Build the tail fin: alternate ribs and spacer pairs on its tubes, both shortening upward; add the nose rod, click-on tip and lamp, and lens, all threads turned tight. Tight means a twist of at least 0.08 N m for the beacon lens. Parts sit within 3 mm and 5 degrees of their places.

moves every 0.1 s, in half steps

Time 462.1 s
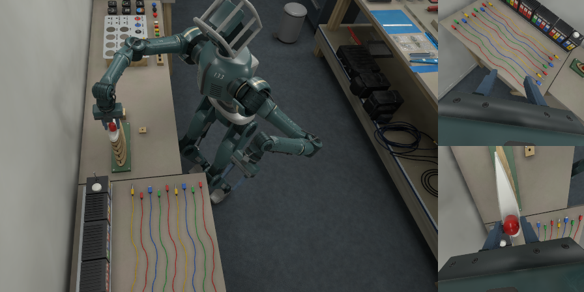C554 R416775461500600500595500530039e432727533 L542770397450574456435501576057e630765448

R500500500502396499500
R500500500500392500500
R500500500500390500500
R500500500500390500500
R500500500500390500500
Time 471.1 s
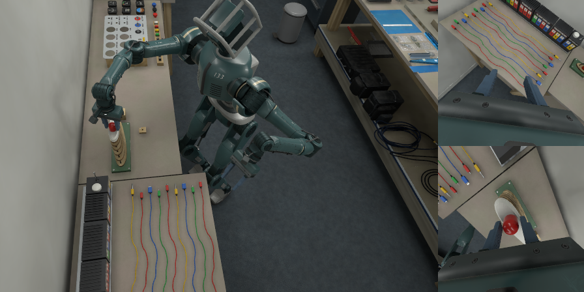C554 R416775460500600501400500505039e432730532 L542770397450574456435501576057e630765448

R500500500500392500500
R500500500500390500500
R500500500500390500500
R500500500499392498500
R500500500499390498500
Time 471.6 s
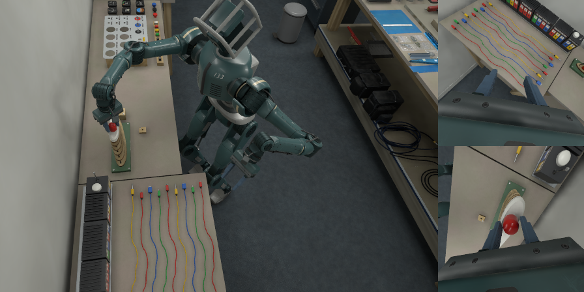C554 R416775460500600501442501419039e432731532 L542770397450574456435501576057e630765448

R500500500500392500500
R500500500500392500500
R500500500500392500500
R500500500500390500500
R500500500500392500500
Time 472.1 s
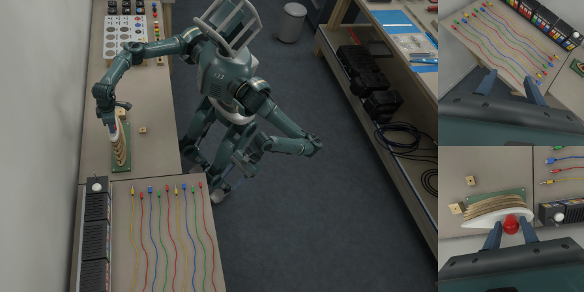C554 R416775460500600501537500407039e431732532 L542770397450574456435501576057e630765448

R500500500500390500500
R500500500500396500500
R500500500500418500500
R500500500500444500500
R500500500500472500500
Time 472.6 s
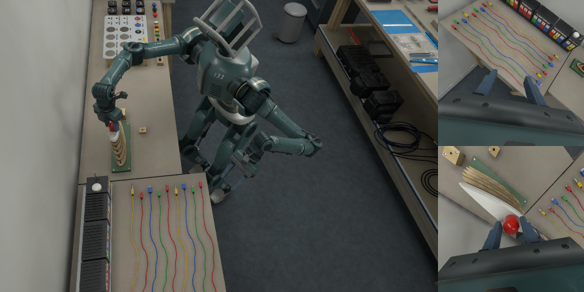C554 R416775460500600500590500456039e431732532 L542770397450574456435501576057e630765448

hold
hold
R500500500500500500489
hold
hold
hold
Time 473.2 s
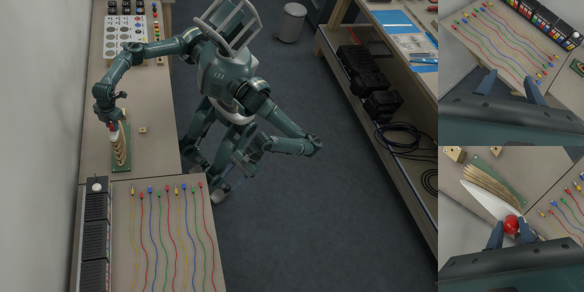C554 R416775460500600500590500457031e431732532 L542770397450574456435501576057e630765448

R500500500500508500496
R500500500500546500500
R500500500500586500500
R500500500500604500500
R500500500500608500500
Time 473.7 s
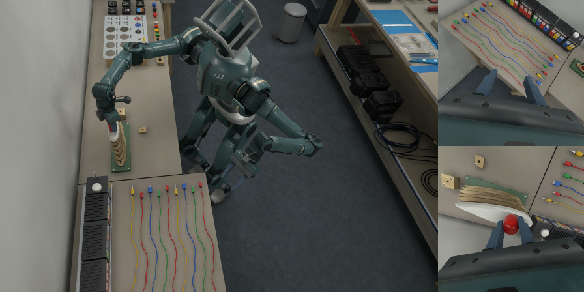C554 R416775460500600501558501418030e431732532 L542770397450574456435501576057e630765448

R500500500500610500500
R500500500500610500500
R498500501500608500500
R498500501500610500500
R498500501500610500500
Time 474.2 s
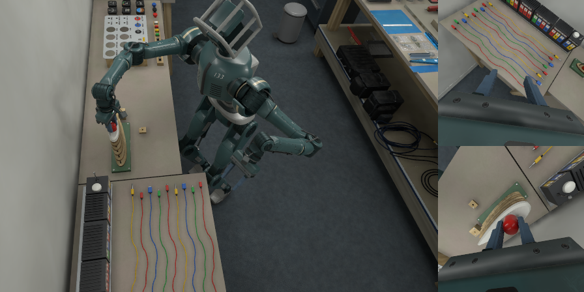C554 R416775460500600501462501407030e432732532 L542770397450574456435501576057e630765448

R498500501498610501500e497490503
R498500501499610503500
R498500501501610502500
R498498501500608500500
R498498501500610500500
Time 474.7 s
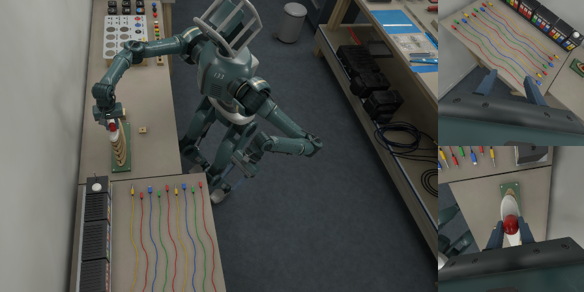C554 R416775460500600501402501482030e432730532 L542770397450574456435501576057e630765449

R498498501501610502500
R498498501501608502500
R498498501501610502500
R498498501501610502500
R498498501500608500500
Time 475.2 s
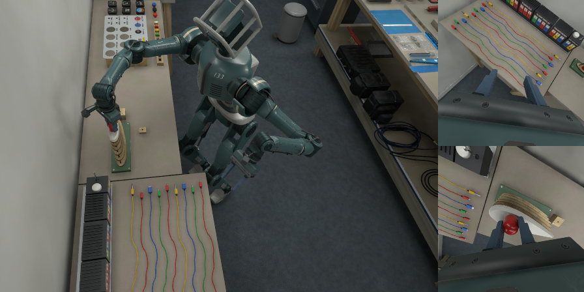C554 R416775460500600501432500573030e432730532 L542770397450574456435501576057e630765449

R498498501500610500500
R498498501501608502500
R498498501501610502500
R498498501501608502500
R498498501500610500500
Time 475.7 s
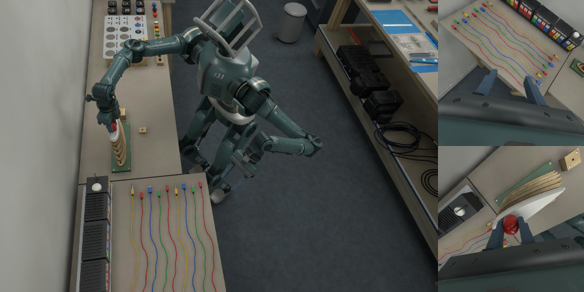C554 R416775460500600501525499597030e432729532 L542770397450574456435501576057e630765449

R498498501500610500500
R498498501501604502500
R498498501501578502500
R498498501500550500500
R501498497498524501500
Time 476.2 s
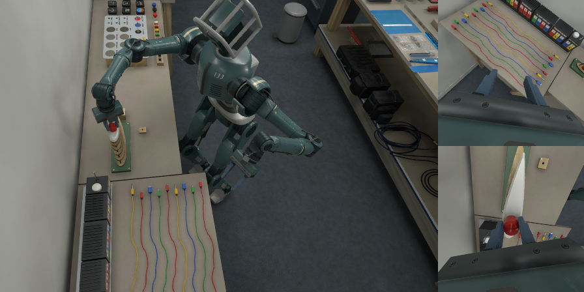C554 R416775461500600501585499552031e432728533 L542770397450574456435501576057e630765449

hold
hold
R500500500500500500500
hold
hold
hold
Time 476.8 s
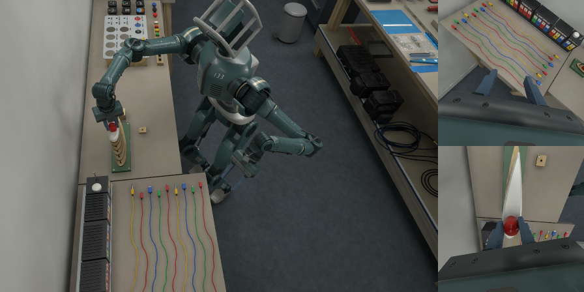C554 R416775461500600501587500549031e432728533 L542770397450574456435501576057e630765449

R501500497500500500516
hold
hold
hold
hold
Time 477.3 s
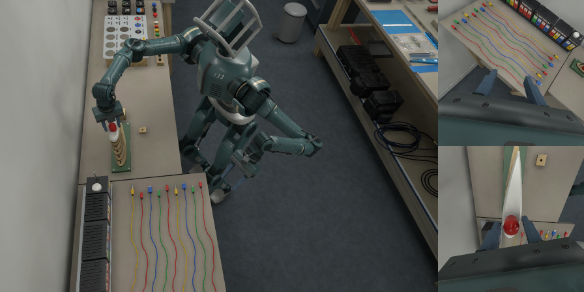C554 R416775461500600501587500549047e432728533 L542770397450574456435501576057e630765449

R499482503
R499460503
R503434503
R510422502
R538438507
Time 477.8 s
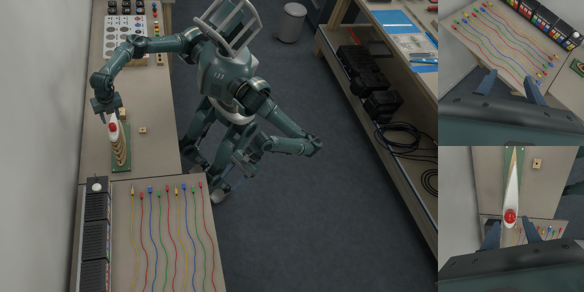C554 R417761461500600501587500549047e435722532 L542770397450574456435501576057e630765449

R574466513
R594488519
R599496519
R598498518e499478518
R596496518e508466514
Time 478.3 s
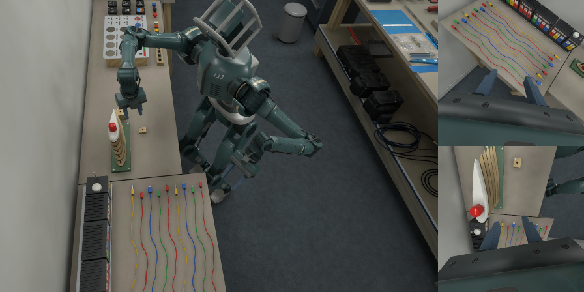C554 R442758466499600501587500549047e433717538 L542770397450574456435501576057e630765449

R580498517e510472507
R558500511
R531500506
R512500501
hold
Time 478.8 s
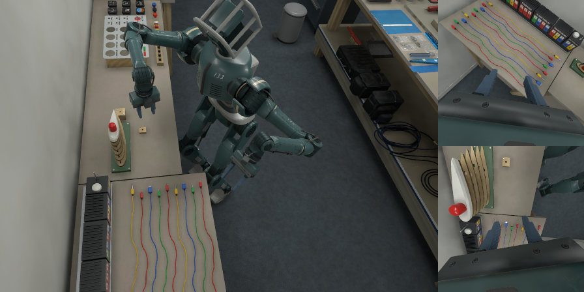C554 R453757468499600501587500549047e434712539 L542770397450574456435501576057e630765448

hold
hold
hold
hold
hold
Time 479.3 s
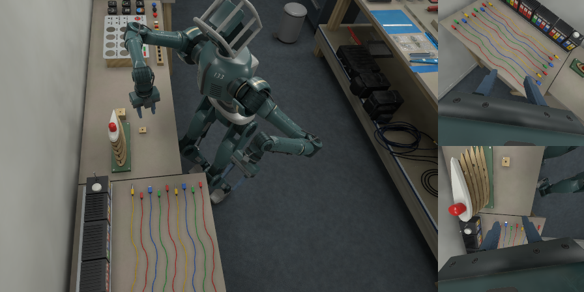C554 R453758468500600501587500549047e434712539 L542770397450574456435501576057e630765448

hold
hold
hold
hold
hold
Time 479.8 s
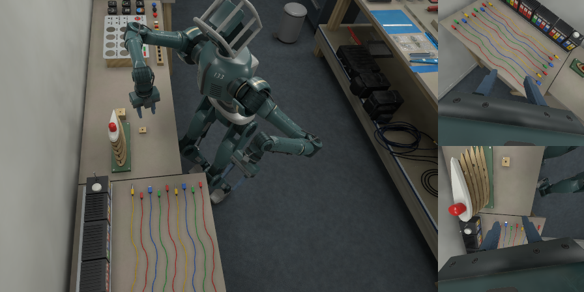C554 R453758468500600501587500549047e434712539 L542770397450574456435501576057e630765448

done
